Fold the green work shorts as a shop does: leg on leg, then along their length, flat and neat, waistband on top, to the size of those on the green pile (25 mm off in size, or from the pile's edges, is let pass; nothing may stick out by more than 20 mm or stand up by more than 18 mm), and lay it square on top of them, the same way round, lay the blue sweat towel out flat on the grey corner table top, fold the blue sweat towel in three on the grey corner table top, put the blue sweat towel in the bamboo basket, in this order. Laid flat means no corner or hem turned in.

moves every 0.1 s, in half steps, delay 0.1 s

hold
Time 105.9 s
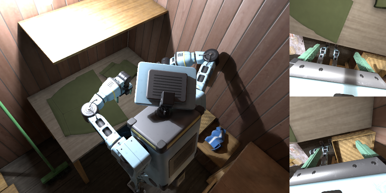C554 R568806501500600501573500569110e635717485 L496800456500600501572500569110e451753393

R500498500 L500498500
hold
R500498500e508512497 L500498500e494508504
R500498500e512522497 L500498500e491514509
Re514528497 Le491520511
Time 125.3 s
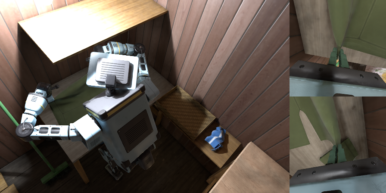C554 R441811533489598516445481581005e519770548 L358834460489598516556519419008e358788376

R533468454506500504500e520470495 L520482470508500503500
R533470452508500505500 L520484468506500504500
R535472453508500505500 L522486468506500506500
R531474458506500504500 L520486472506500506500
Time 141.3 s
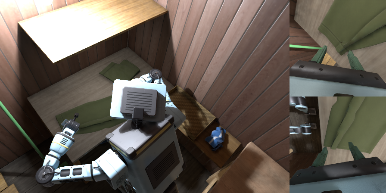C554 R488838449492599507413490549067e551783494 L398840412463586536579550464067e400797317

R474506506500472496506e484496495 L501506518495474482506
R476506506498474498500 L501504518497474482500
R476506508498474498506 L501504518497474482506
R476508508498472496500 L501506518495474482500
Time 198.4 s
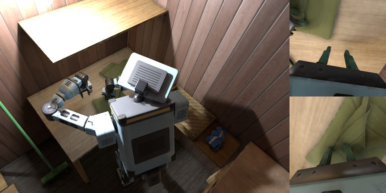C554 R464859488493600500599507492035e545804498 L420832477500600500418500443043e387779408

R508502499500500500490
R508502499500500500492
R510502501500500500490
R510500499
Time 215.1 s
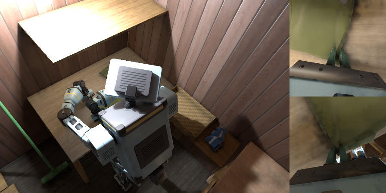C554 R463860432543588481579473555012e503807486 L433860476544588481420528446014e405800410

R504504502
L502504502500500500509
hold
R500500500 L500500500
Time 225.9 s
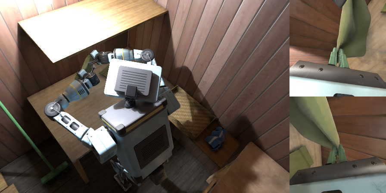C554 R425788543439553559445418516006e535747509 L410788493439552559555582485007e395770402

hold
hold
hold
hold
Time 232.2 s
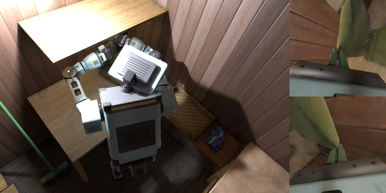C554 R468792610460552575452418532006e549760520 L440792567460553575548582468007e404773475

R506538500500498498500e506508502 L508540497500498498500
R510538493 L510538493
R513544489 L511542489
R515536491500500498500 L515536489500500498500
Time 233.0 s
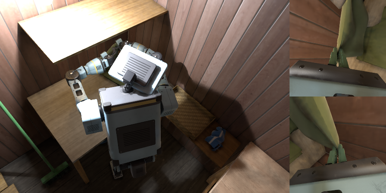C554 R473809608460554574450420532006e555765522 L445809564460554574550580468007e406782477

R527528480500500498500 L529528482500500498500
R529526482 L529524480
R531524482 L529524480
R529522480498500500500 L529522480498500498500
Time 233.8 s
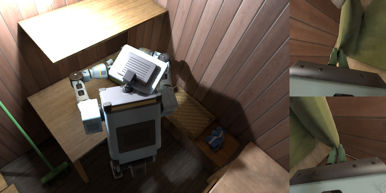C554 R485819600461556573448421533006e570766522 L457819556461556573552579467007e411787479

R504504496
hold
R500502500
hold
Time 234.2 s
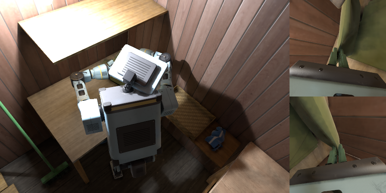C554 R487820599461556573448421533006e572766522 L459820555461556573552579467007e412787479

hold
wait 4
R504500498 L504500498
R508502495 L508502493
R513506491 L513506489
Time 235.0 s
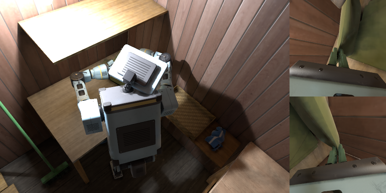C554 R487820599461556573448421533006e572766522 L459820555461556573552579467007e412787479

R519510487500500498500 L519510487500500498500
R525514484498500498500 L525514484
R527514482 L527514482498500498500
R529516482500500498500 L527516480
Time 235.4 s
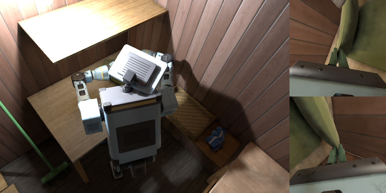C554 R491822596461557573447422533006e577766522 L463822552462556573553578467007e414789479

R527518482500500498500 L527516482
R525520482 L527518482500500498500
R527518484498500498500 L527518482
R527518484 L527520482498500498500
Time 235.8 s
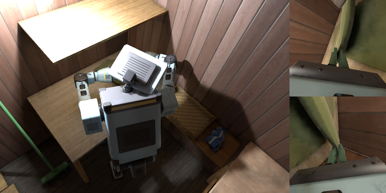C554 R497826592462557572447422533006e583768521 L469826548462558572553578466007e418792480

R525520484500500498500 L527520482
R525524482498500498500 L525520482498500498500
R525522484498500496500 L525522482500500496500
R525522484 L525524484500500496500e516510503
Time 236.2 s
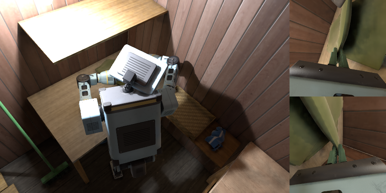C554 R502831589463559572446424535006e589770520 L474831545463559571554576465007e422795481

R523524484498500498500 L525524484498500498500
R523526484498500496500 L523522484498500498500
R523526484e516502495 L523524484498500496500
R521526484498500498500 L521526484
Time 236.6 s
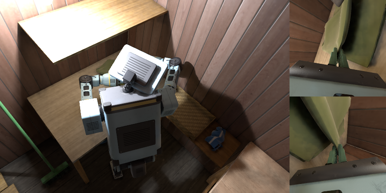C554 R508836585464561571444425536006e593772519 L480836541464561571556575464007e426798481

R521524486498500498500 L523526484500500496500
R523526486498500496500 L523526484498500496500
R523526486 L523524486
R521526484498500496500 L521526484498500498500
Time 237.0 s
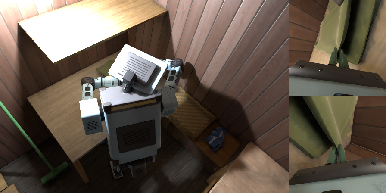C554 R513842582465562570442427537006e596774518 L485842538465562570558573464007e429802481

R521526484 L523526484498502496500
R519524487500500498500 L519524487
R517522491500500498500 L517520489498500496500
R512514493498500498500 L513514491
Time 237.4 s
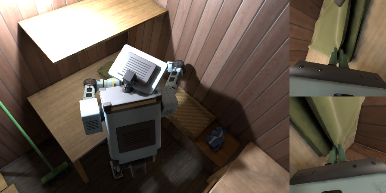C554 R517848579466564569441428537006e600777516 L489848535466564569559572463007e432806480

R506508496 L508508495
hold
R502502500 L502502498
hold
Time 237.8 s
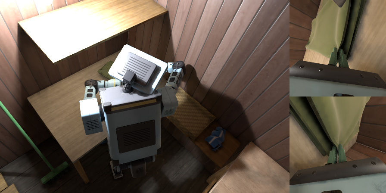C554 R519850578467564569440429538006e601778516 L491850534467564569560571462007e434807480

hold
R502500498 L502502500
R506502498500502498500 L504502500500502500500
R510502497 L506502498
R512504497500502500500 L508504497500502498500
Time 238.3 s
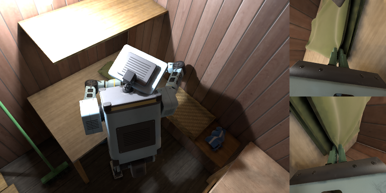C554 R519850577468565569440429538006e601778516 L491850534467564569559571462007e434808480

R514504495500504500500 L510504497500504498500
R514504495 L510504497
R510504497 L508504499498502500500
R508504499 L506504500498502500500
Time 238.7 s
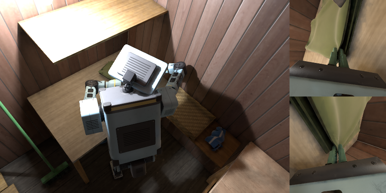C554 R522851576468564570441429539006e603778515 L493850533469564570559571462007e435808480

R506502500
hold
R502502500
hold
R502502500500502500510 L502504500498500498508
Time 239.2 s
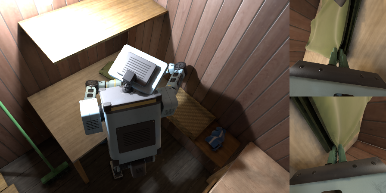C554 R523851576468564570441429539006e604779515 L493850533469564570558571461008e435808480

hold
L502502500
R498496502
L498498502
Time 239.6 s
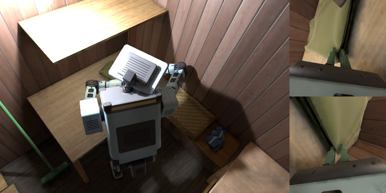C554 R523851576469564570442429539016e604779514 L494851533469565570559571461016e435808480

hold
hold
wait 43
R500500500500500500510 L500500500500500500510
R500498500 L500498500
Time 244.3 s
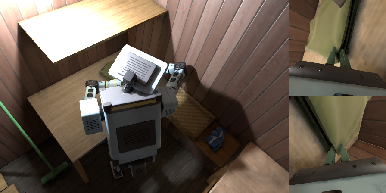C554 R523851576469564570442429539016e604779515 L494851533469565570559570461016e435808480

R500496498 L500496498
R504496494 L504498494e500492504
R505494490 L505496490
R507494485 L507494485
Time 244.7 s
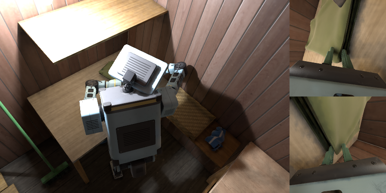C554 R523850576469564570442429539026e604778514 L494850533469565570559570461026e435807480

R507492483 L507492483
R507490481 L509490481
R509488481e512488493 L509488479
R509484481498500496500 L509484481498500498500
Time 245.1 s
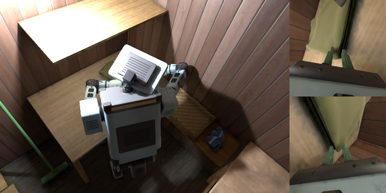C554 R525848572469564570442429539026e607778513 L495848529469565570559570461026e436807481

R507478483493500492500 L507478485496500494500
R505470490491500487500 L505468490493500488500
R504460494489500483500 L501460492489500483500
R500456496486500477500 L500454496484500477500
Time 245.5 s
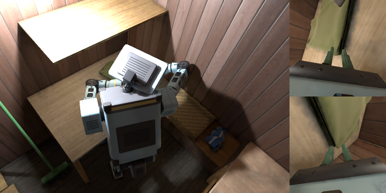C554 R526843569473568568438434542026e608772512 L497843526472568568562566458026e435806481

R498454500482500475500 L498452502482500475500
R498454506482500473500 L498454506482500473500
R496458506482500473500e452444507 L499458508484500473500
R496464506482500475500e450452508 L498464506484500475500e478494500
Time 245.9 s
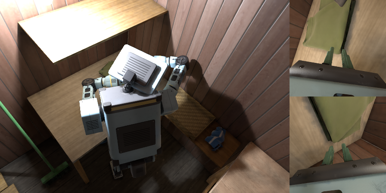C554 R526833569486580559427452549026e601760514 L497833526486580558573548451026e430805480

R496468506484500477500 L496470506484500479500
R496476504489500481500 L498474506489500483500
R498484502491500487500 L498484504491500487500
R500492502 L498492502
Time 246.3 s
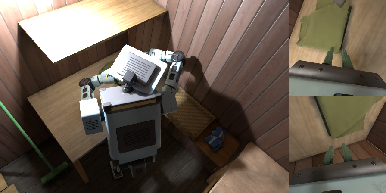C554 R525826570501587549421471553026e592751515 L496826527501587549579529447026e426804480

hold
hold
R500502502498500500500 L492502505
R498502504496500500497 L481502511500500498505
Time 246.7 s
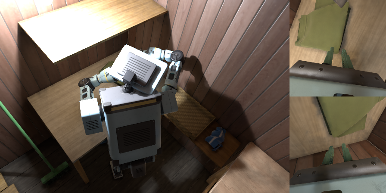C554 R525825570503588547420474554026e590751515 L496825527503588547580526446026e426804480

R497504508492498501500 L465504521498500496500
R495506510488498503500 L450504528496500496504
R495508514486498503500 L436506537496500496500
R495510516484498503497 L429510541494500496504
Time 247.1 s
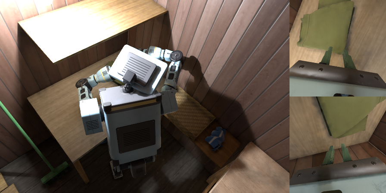C554 R525826572502591542420476555023e590752516 L489825531505589545581523446035e420804478

R495512516480498503500 L425512544494500494500
R493512517480498505500 L427512543494500494505
R495516516480496505500 L427514543494498494500
R495516514478496504496 L427516541494498494504
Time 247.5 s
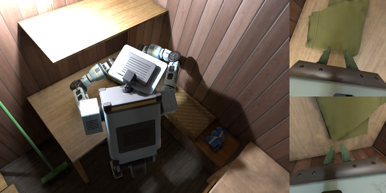C554 R524828575498596528420482557020e587756518 L473828541508591541581518444044e411804474

R495518514476498504500 L429520541493500492500
R493522515476498506500 L431522541493500492503
R495526512474496506500 L436526537491500493500
R497528510472496506500 L444528530491498493500
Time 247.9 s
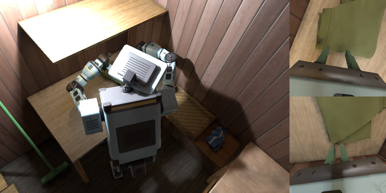C554 R523833578494599511419489557016e581763521 L457832550513592536582510444051e406805471

R496528504470496506500 L460530523491498493500
R496530500472496506497 L475532514491500493500e500500498
R498536500482496503500 L488538507496500494500
R500542498492498501500 L494544502
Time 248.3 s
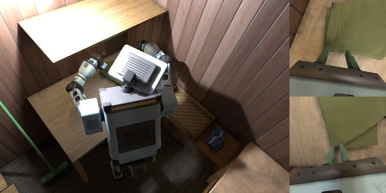C554 R522839580490599488417498556016e571773523 L448839555518594529583501444051e405805471

R500542498e488520501 L500546500
R500538500e490518503 L502542500500500500500
R500534502e492518501 L502538500
R500530500e492514503 L500532500
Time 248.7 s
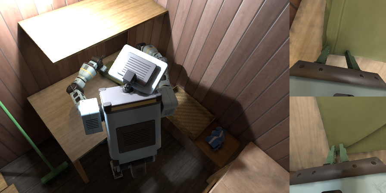C554 R522848579490598484417500555013e567778523 L447849555519594529583500444051e406809470

R500520500 L500522500
R500512500 L500518498
R500508500
R500506502498500500500
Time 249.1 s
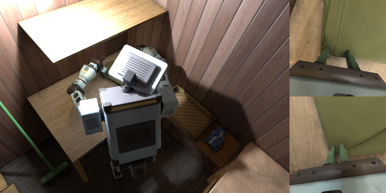C554 R522852579489598485417500555013e566780523 L447852555519594530583501444051e406810469

hold
hold
hold
R500502500 L498512498
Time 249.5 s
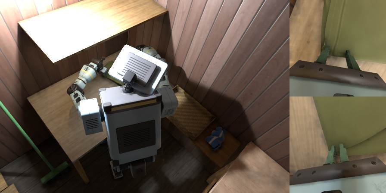C554 R522852579489598484417500555013e565781523 L447852555519594530583501444051e406810469

R500496500 L500506498
R500486502 L500492500
R500474502 L502476498
R498460500 L510460493
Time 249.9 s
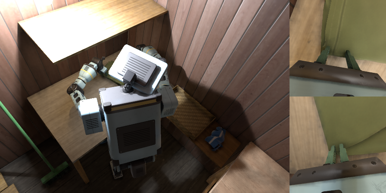C554 R522850579489598484417500555013e566780523 L447851555519594529583500444051e406810469

R496454498 L519454487
R492458501 L536464475
R488468501 L554476464
R484476501 L563486459
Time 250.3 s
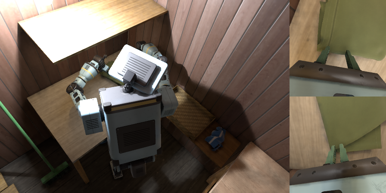C554 R520841579489598484417500555013e566776523 L453842551519594529583500444051e406808470

R484482501 L565490459
R486488501 L561494461
R488492503 L552496466e510502505
R490496501 L536498475498500500500
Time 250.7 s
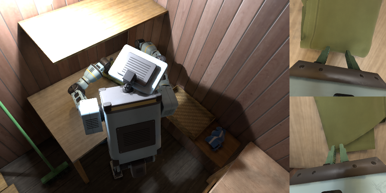C554 R517837580489598484417500555013e563774523 L467840542519594529583500444051e408810470

R494498500 L521500486
L510500493
L504500498
hold
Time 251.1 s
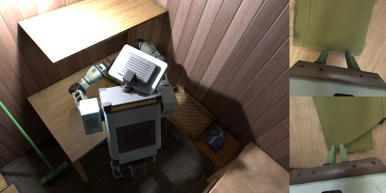C554 R516837580489598484417500556013e561774523 L471840540519594528583500445051e409810471

hold
R492502503502500502500 L498502502
R482504507506498502497 L494504504
R465508515510496503500 L490506507
R449512520517494507500 L486510507
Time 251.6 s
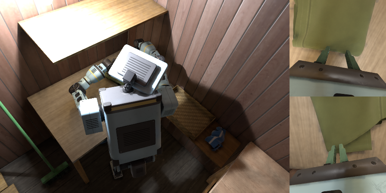C554 R514837581489598486416498555010e560774523 L471840540519594528583500444051e409810471

R440518524521494509500e468506496 L485514509
R438522527525492510500e472508498 L485516511
R450524526527492510500e494506498 L489520509
R465526519525492510503 L492522505
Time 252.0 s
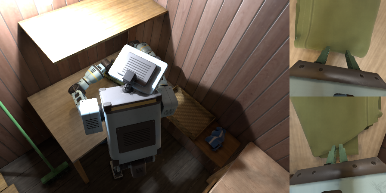C554 R502841586483599500414485549010e553776522 L468843542519594528583500444051e409811470

R481532511517496507500 L496526502
R492540507506498504495 L498530500
R496536504 L500528500
R498528502500500500500 L500522500
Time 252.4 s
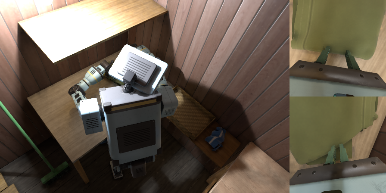C554 R497848589478597511413476543008e554780522 L467849543519594528583500444051e409813469

R500518500 L502514500
R500512500500500500497 L500510500
hold
R498506500500500500508
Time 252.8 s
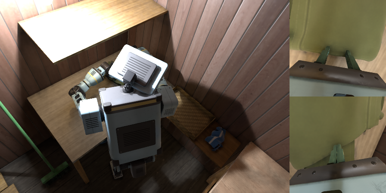C554 R497852589478597511413475543000e553782522 L467852543519594528583500444051e409815468

hold
hold
hold
hold
hold
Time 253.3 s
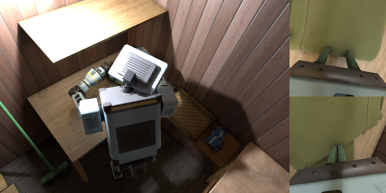C554 R496852589478597512413475543005e553782522 L467852543519594528583500444050e409815468

R502504500 L500498502
R502496500 L500492502
R500482500 L502478502
R498468500500502500500 L502468500
R492464503504506504500 L504468496
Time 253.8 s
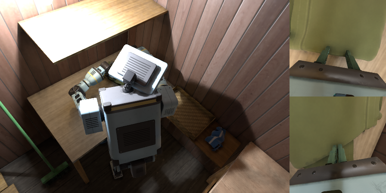C554 R496850589478597511413475543006e553781522 L467850543519594528583500444051e409814468

R486470503511510509500e530470504 L506474494
R478478504515514515500e534470506 L510484493
R470486504517516517500 L514490493
R462490503519516519500 L517494491
